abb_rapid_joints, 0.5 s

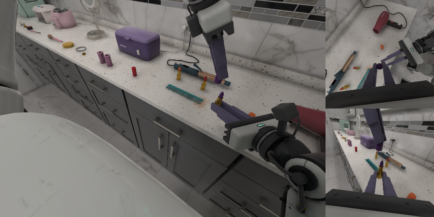R joints 16 -1 -28 125 -155 71 -11, 482 74 80, 60 72 -36, 77 -64 1, 20. L joints -46 138 66 103 -58 64 -1, 487 105 195, 25 -36 -90, -82 -58 0, 20. Torso joints 287. Camera 134 46 395, 55 40 -74, 59 -81 0
T_ROB_R: MoveAbsJ [15.9,-0.6,-27.7,125.2,-154.6,71.3,-10.8], vmax, fine, tool0;
T_ROB_R: g_MoveTo 19.7;
T_ROB_L: MoveAbsJ [-46.4,138.5,65.9,102.7,-57.6,64.0,-0.6], vmax, fine, tool0;
T_ROB_L: g_MoveTo 19.9;
Set_torso [287.3];

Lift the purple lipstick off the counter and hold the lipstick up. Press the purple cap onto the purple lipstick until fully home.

T_ROB_R: MoveAbsJ [15.9,-0.6,-27.7,125.2,-154.5,71.3,-10.9], vmax, fine, tool0;
T_ROB_R: g_MoveTo 0.5;
T_ROB_L: MoveAbsJ [-47.9,141.1,65.3,104.7,-59.8,59.6,3.0], vmax, fine, tool0;
T_ROB_L: g_MoveTo 0.3;
